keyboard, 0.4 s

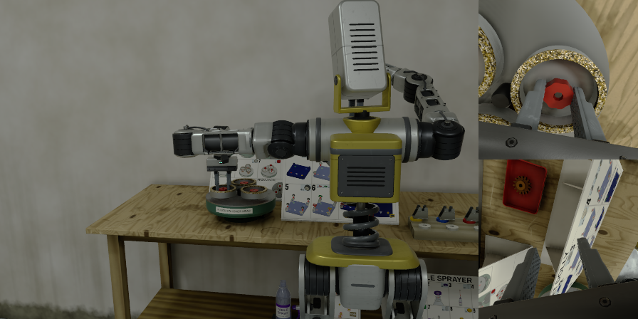R 437 231 1759, 0 100 1, 28 1 -96, 45. L -75 475 1681, 0 100 0, -100 0 7, 30. Base. Camera 594, -1 21 98, 100 3 0

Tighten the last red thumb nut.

L> e5 z10
